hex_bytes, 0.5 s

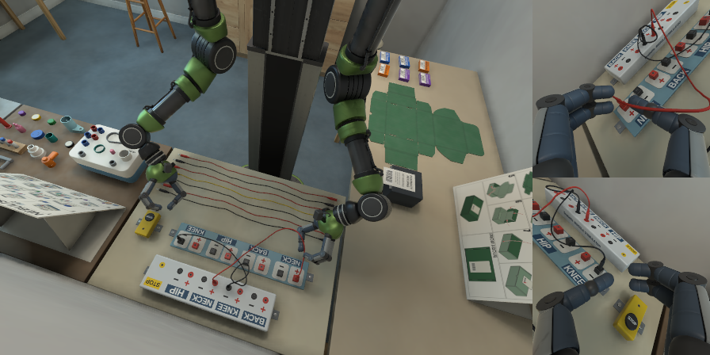R -265 693 299, 15 36 -92, -79 -51 -32, 18, tips 0 -18 130, 12 17 130, -12 17 131. L 144 695 174, -62 44 -65, -43 49 75, 17, tips 0 17 130, 12 -17 131, -12 -16 130. Base. Camera 810, 5 85 52, 100 -6 0

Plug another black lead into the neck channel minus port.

63C7A06D6ACA56862DDCB80080080080080080080080080074389175D588614A54DF0800800800800800800800800800800800800
